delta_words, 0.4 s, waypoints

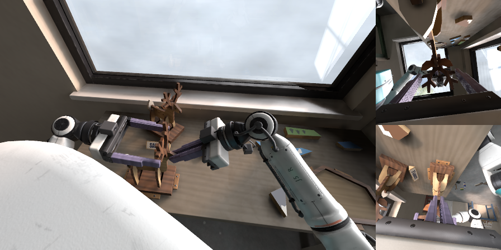R -39 412 264, -78 62 9, -11 0 -99, 8. L -76 359 269, 98 14 -11, 11 0 99, 109. Base. Head 35 46. Camera 589, 0 72 69, 100 0 0

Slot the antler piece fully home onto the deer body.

R left 1 up 3 tipaway 0 close 8 L right 1 tipaway 0 open 15 B500500500
